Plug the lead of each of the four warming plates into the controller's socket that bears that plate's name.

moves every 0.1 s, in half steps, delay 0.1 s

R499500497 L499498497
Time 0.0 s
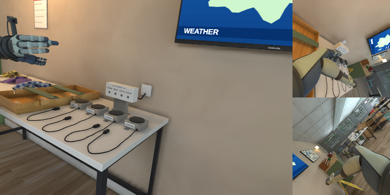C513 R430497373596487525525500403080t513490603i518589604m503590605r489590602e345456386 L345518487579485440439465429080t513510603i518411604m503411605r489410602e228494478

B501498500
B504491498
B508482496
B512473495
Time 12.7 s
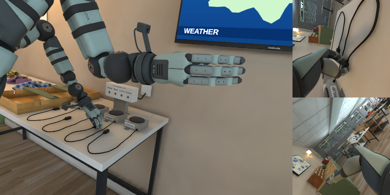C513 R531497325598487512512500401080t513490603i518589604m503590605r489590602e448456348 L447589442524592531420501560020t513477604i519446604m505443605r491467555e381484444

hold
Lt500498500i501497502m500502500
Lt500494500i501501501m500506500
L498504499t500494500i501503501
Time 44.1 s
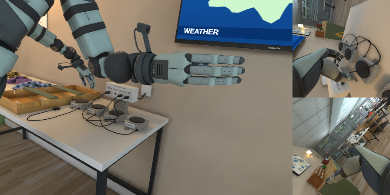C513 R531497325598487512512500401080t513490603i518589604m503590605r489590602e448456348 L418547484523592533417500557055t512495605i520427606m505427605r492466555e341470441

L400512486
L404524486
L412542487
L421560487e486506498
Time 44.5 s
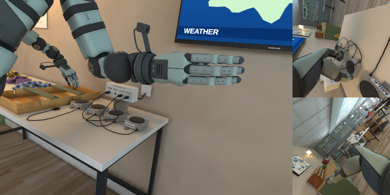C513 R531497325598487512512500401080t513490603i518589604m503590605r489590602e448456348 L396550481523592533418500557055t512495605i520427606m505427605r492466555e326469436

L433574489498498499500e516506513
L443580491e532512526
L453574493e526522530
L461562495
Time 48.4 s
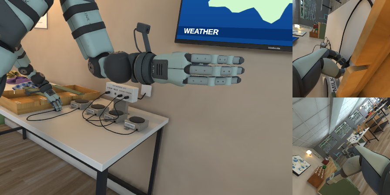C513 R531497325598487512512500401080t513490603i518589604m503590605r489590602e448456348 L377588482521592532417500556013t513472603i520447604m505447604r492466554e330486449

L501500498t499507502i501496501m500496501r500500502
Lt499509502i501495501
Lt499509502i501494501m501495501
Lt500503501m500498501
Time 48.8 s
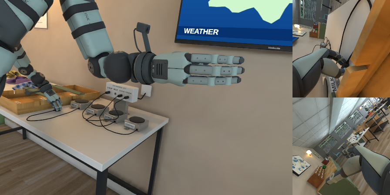C513 R531497325598487512512500401080t513490603i518589604m503590605r489590602e448456348 L377588482521592532417499556018t512477604i520447604m505444605r492466555e330486449

Lt500497500i500497501m500502500
Lt500492500i500502501m500505500
Lt500492500m500506500
Lt500493500i500503501m500505500
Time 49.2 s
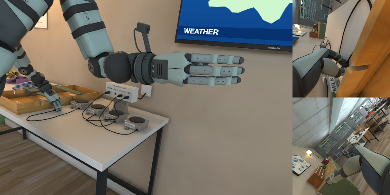C513 R531497325598487512512500401080t513490603i518589604m503590605r489590602e448456348 L377588482521592532418500557014t512474605i519448605m505446605r492466556e330486449

L498502499500500500500t500498499i501500500m500501499
L498502499t501488496i500503499m500504498r500500499
Lt502479492i499508497m499509496r500500497
Lt503474488i498512495m499512494
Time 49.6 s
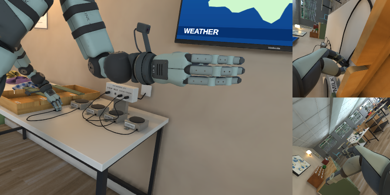C513 R531497325598487512512500401080t513490603i518589604m503590605r489590602e448456348 L377588482522592532418500557011t513472605i520448605m506448605r492466555e330486449

L498498499t503476489m499513494
L503486499i498513495r500500498
L507468499t502480492i498511496m500511495r500500498
L513442499t502484494i499509497m500509496r500500498
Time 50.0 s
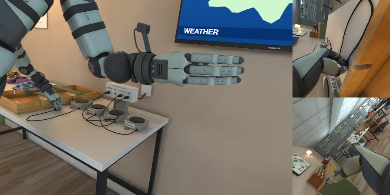C513 R531497325598487512512500401080t513490603i518589604m503590605r489590602e448456348 L377586482521592532418500557009t513470604i520449605m505448605r492466552e330485448

L520420500r500500498
L523406501500498500500r500500498
L530400502t501483494r500500498e498448462
L542404502500498500500
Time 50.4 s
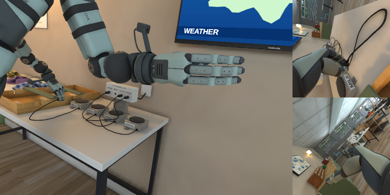C513 R531497325598487512512500401080t513490603i518589604m503590605r489590602e448456348 L381569483521592532417500556010t513471604i520449605m506448605r492466549e331475443

L558412502
L575434501500498500500r500499499
L593454500500498500500
L602476499500498500500
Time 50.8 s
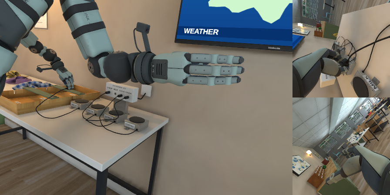C513 R531497325598487512512500401080t513490603i518589604m503590605r489590602e448456348 L395553484521592532416500555010t512471604i520449605m506448605r492465548e334467437

L606490501500496500500
L604494500t502481493i498509497r500499499
L604494500501498498500t502482493
L606496501501498498500
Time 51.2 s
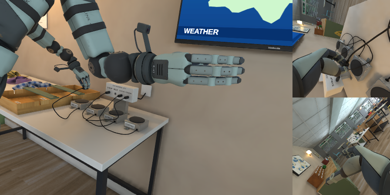C513 R531497325598487512512500401080t513490603i518589604m503590605r489590602e448456348 L418551485520593532415499553010t513471604i520449605m506448605r492464547e347468440

L606502505
L601512518501498498500t502482493
L593520532t502479491i499511496m499511495
L571526538500498500500t503477490i499512495
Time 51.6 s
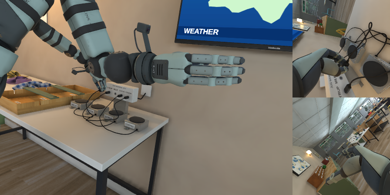C513 R531497325598487512512500401080t513490603i518589604m503590605r489590602e448456348 L443553490520592533414500552009t513471604i519449605m506448605r492464547e367477446

L549528538t503476489i498513495m499512494
L530522532501498498500
L516514524
L506506511t502479491i499511496m499511495
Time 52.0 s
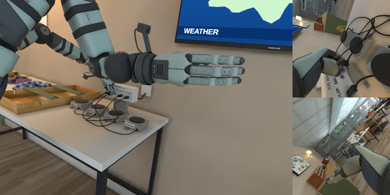C513 R531497325598487512512500401080t513490603i518589604m503590605r489590602e448456348 L451558497519593532414500551009t513470604i519449605m506448605r492464547e374487449

Lt501484494i499509497m499509497
L499498497
hold
Lt502483494
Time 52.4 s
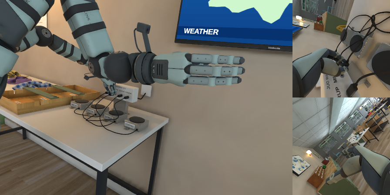C513 R531497325598487512512500401080t513490603i518589604m503590605r489590602e448456348 L452559498520592533414500551010t512471604i520449605m505448605r492464547e375489450

hold
hold
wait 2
L498498504
L499498508
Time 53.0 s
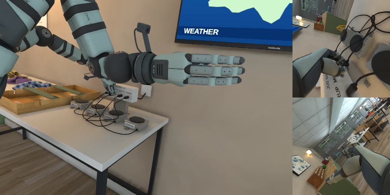C513 R531497325598487512512500401080t513490603i518589604m503590605r489590602e448456348 L451559498520592533414500551010t513471604i519449605m505449605r492464547e375489450

L501500509
L502498512503500499500
L502498510
L503498508
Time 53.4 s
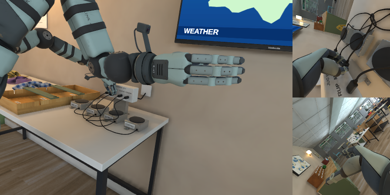C513 R531497325598487512512500401080t513490603i518589604m503590605r489590602e448456348 L452559501520592533414500551010t513471604i519449605m505449605r492464547e376492450

L505498509
L506498507
L506498507500502500500t500482493i499510497m500509496
L503498508500504500500t500479492i498511496m500510495
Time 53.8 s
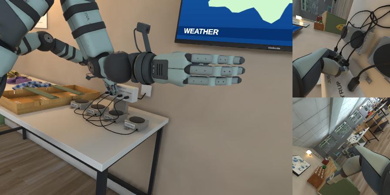C513 R531497325598487512512500401080t513490603i518589604m503590605r489590602e448456348 L453559502520592533414500551010t513471605i520449605m505449605r492464547e377495451

L501500507t501477490i498512495m499511494
L499500508503504499500t501476490i498513495m499512494
L499500508
L499498508
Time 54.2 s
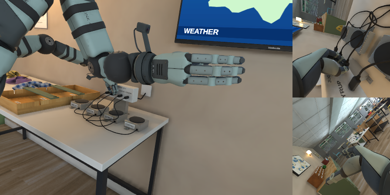C513 R531497325598487512512500401080t513490603i518589604m503590605r489590602e448456348 L453559503521592532416500554009t514471604i520449605m506449605r492464547e378499452

hold
hold
L502498501501500498500t501473487i497514494m498513493
L503498499501502498500t501471486i497515494m498514493
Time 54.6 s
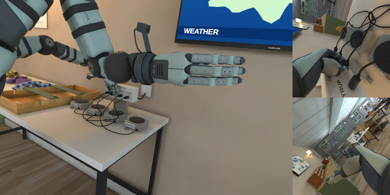C513 R531497325598487512512500401080t513490603i518589604m503590605r489590602e448456348 L453559503521592532416500555009t514471604i521449605m507449605r492464547e378499452

L503500503500504500500t501470485
L504500510500504500500
L505500513m497514493
L503500514i496516493
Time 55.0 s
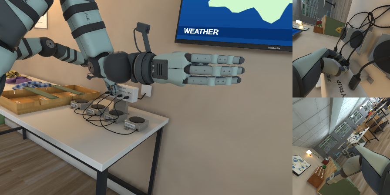C513 R531497325598487512512500401080t513490603i518589604m503590605r489590602e448456348 L454559504522593531418500557009t515470604i521449605m507449605r492464547e379502452

L501500513
hold
L499500513t499473486i498518492
L496500514
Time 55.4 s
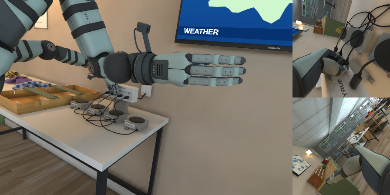C513 R531497324598487512512500401080t513490603i518589604m503590605r489590602e448456348 L454559504522593531418500558008t515469604i519448605m505449605r492464547e380505452

hold
L497502512503498499500
Lt497473487
hold
L496502509t497479491i496514495m500511495
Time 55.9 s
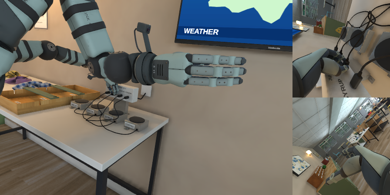C513 R531497324598487512512500401080t513490603i518589604m503590605r489590602e448456348 L454559504522592531418500557008t516469604i523447605m505449605r492464547e380505452

L497500501t499493498i498505499m500504499
L497500492t500500499i500499500m499500500
L498500490t500500499m499499500
L495500491t500500499i501499500
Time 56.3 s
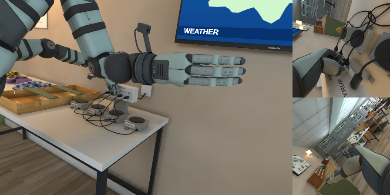C513 R531497325598487512512500401080t513490603i518589604m503590605r489590602e448456348 L454559504522592532418500557012t516472604i522446605m505448605r492464547e379501452

Li500499500m500499500
L495496491t501502500i500497500m500497500
L494488489t499508501i500493500m500493500r500501502
L494476484t498512501i499491500m500491500r500502505
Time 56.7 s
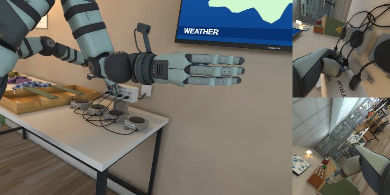C513 R531497325598487512512500401080t513490603i518589604m503590605r489590602e448456348 L454559503522592532418500557014t516473604i522445605m505446605r492464547e378499452

L490460478t497509501i498495500m500494500r500502506
L483448469t498505500i498499500r500501505
L475442457r500500504
L469440444
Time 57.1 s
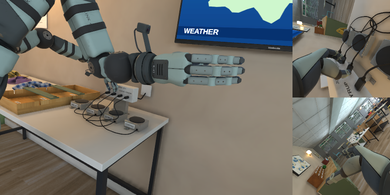C513 R531497325598487512512500401080t513490603i518589604m503590605r489590602e448456348 L452552499522592532418500557032t514483605i521437605m505438605r492466553e375490450

L464448435t499500500
L460456429e454428464
L461466432
L466472440
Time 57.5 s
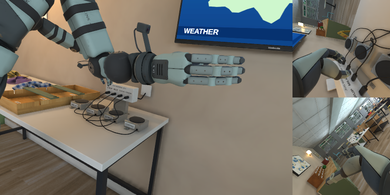C513 R531497325598487512512500401080t513490603i518589604m503590605r489590602e448456348 L443540485522592532417500556032t513483605i520438605m505438605r492466555e363468440

L474480454
L482486466
L488490478
L492492484500502500500
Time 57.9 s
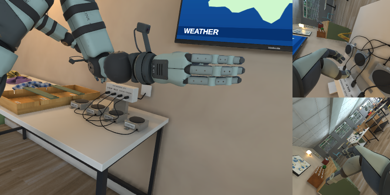C513 R531497325598487512512500401080t513490603i518589604m503590605r489590602e448456348 L439536476522592532417500556032t513483605i520438605m505438605r492466555e359463435

hold
hold
hold
hold
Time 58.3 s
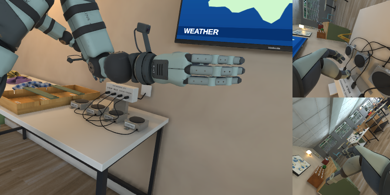C513 R531497325598487512512500401080t513490603i518589604m503590605r489590602e448456348 L438535475522592532418500557032t513483605i520438605m505438605r492466555e358462434

hold
hold
hold
hold
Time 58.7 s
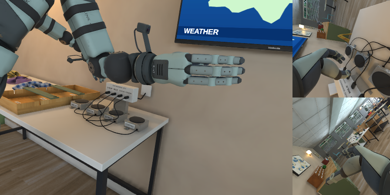C513 R531497325598487512512500401080t513490603i518589604m503590605r489590602e448456348 L438536475522592532418500557032t513483605i520438605m505438605r492466555e358462434

hold
hold
hold
hold
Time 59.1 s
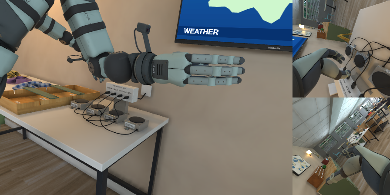C513 R531497325598487512512500401080t513490603i518589604m503590605r489590602e448456348 L438536475522592532418500557032t513483605i520438605m505438605r492466555e358462434

done
